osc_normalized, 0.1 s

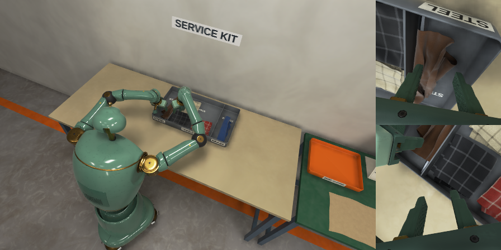R 579 -215 183, 11 25 -96, 73 -68 -9, 37. L 635 -77 89, 37 -13 -92, 3 99 -13, 48. Base. Camera -350 -571 1287, 60 17 -78, 36 -93 7

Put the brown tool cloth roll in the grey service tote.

[0.086, -0.008, -0.007, 0.017, 0.000, -0.104, 0.32, -0.004, 0.002, -0.006, -0.011, -0.014, -0.001, 0.21, 0.000, 0.000, 0.000]
